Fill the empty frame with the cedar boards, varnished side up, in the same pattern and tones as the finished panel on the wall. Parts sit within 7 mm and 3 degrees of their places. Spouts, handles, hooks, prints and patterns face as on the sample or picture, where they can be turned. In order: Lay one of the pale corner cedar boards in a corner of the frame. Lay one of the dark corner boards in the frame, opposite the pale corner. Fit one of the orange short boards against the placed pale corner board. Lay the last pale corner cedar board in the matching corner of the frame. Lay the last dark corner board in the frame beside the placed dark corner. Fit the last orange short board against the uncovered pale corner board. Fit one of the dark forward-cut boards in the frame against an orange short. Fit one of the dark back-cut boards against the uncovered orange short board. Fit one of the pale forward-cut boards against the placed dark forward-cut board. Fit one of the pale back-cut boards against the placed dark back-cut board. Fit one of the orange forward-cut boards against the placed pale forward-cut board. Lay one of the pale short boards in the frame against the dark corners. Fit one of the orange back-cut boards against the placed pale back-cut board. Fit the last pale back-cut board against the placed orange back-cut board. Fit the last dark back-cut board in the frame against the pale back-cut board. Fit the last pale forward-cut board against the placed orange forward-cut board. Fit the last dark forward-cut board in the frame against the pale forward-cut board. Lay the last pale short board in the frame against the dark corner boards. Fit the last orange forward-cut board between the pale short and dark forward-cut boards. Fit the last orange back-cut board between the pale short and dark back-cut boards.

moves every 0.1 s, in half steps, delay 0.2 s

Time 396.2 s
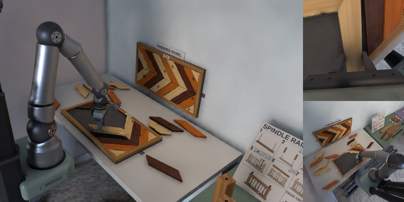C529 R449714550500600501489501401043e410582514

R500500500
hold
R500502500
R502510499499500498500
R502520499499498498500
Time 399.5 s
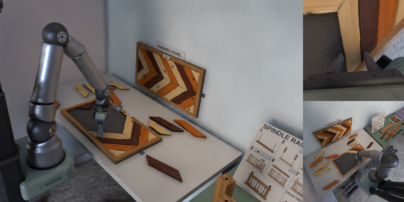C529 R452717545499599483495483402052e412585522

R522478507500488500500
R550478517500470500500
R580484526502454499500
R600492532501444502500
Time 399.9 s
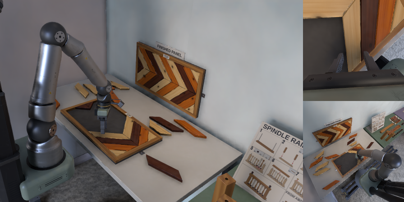C529 R457712547502599483506483402052e412584521

R610496535501438502500
R614498538502434499500
R612498536502434499500
R614500538503434501500
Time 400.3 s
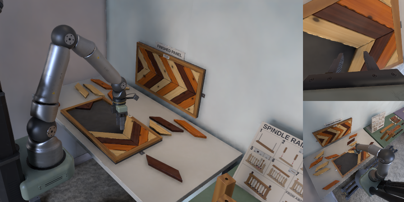C529 R481711555508599486550484415052e423589527

R614502538503434501500
R612500536503436501500
R614500538501436502500e570542509
R614500538500434500500
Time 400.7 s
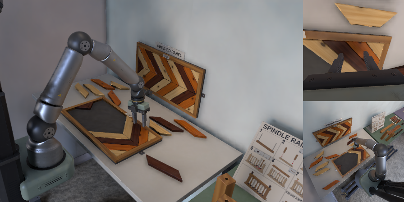C529 R506711564512599493585486449052e439597530

R612500539502434499500
R612500536503436501500
R612502536501436502500
R614504538500434500500
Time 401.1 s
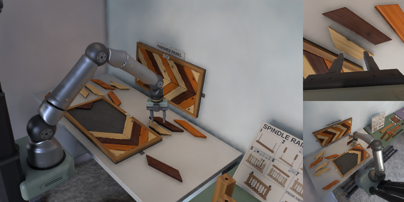C529 R531711572512599500599488496052e456609531

R611506537500436500500
R596508533500446500500
R578512528500454500500
R560512522500464500500
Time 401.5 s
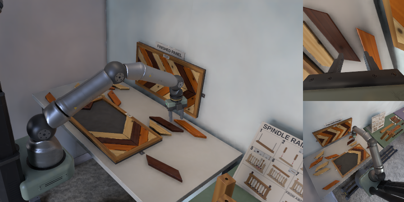C529 R554712580510599504591489541052e474631531

R540516514500478500500
R520512508502488499500
hold
hold
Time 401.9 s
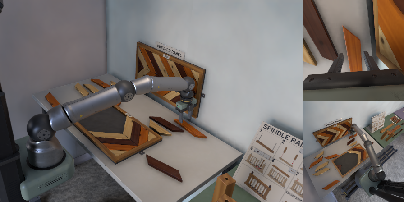C529 R564715583509599506581489558052e481650534

R501500502
hold
hold
hold
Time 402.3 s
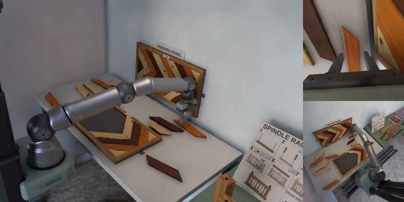C529 R564715583509599507581489558052e481650534

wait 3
R498512501
R500526500
R500534500
R500532500
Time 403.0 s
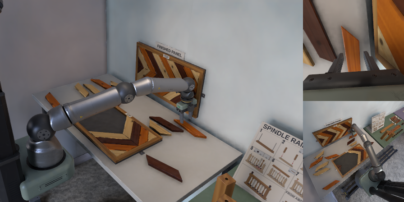C529 R564716584509599507581489558052e481651534

R500524500
R500516500
hold
hold
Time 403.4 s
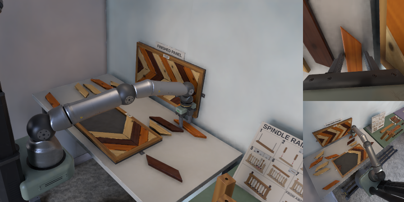C529 R564723584509599507581489558052e481652534

hold
R500500500500500500460
R500500500500500500460
R500500500500500500460
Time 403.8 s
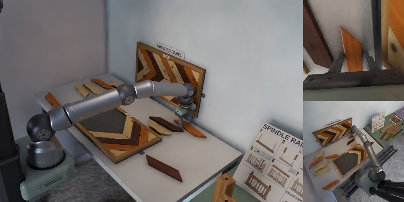C529 R564723584509599507581489558052e481652534

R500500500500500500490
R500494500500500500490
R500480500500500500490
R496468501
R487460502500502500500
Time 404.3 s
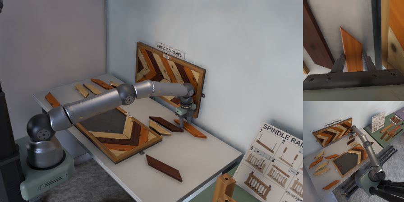C529 R564722584509599507581489558044e481652534

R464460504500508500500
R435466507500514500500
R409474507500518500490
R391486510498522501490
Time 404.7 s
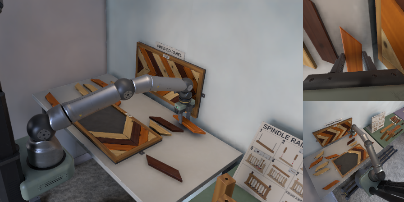C529 R558714584509599507583489554045e476636533

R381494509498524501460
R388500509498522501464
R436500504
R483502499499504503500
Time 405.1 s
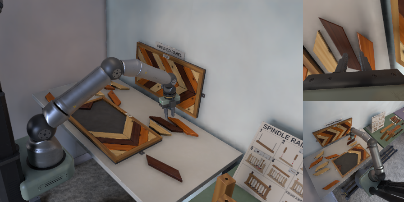C529 R534711586511599505591488540000e461614533

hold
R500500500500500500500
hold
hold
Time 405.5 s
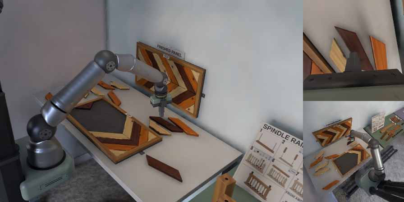C529 R529711586510599504593489536000e459613533

R510500501500498500540
R523500502499494503540
R554502502497488507540
R582506504495482511521
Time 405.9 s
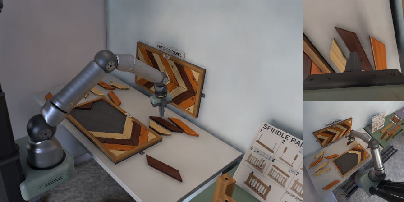C529 R531711586510599504592489537016e461615533

R582510504495482511500
R569512503497484507500
R562512502498486504500
R547516502498490504500
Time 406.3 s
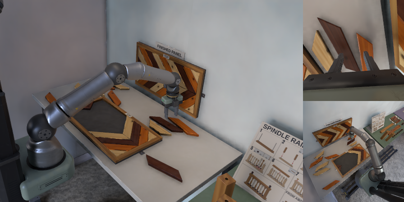C529 R546712587503600502587497549052e474636536

R528516503498494501500
R513510501
R504502499500500500500
hold
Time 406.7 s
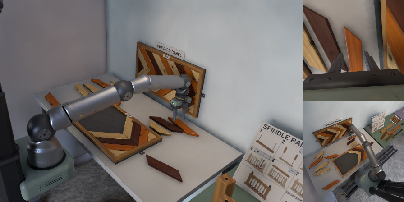C529 R555716588500600500584500555052e479652539

hold
R500512500498500501500
R500526500
R501532502499500503500
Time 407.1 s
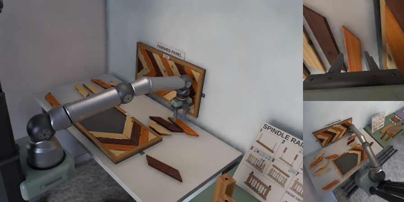C529 R555716588500600500584500554052e479655539

R500528500
R500522500
R500512500
hold
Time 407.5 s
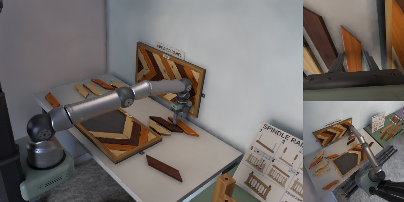C529 R555722588498600499584502554052e480659540

hold
hold
hold
R500500500500500500460
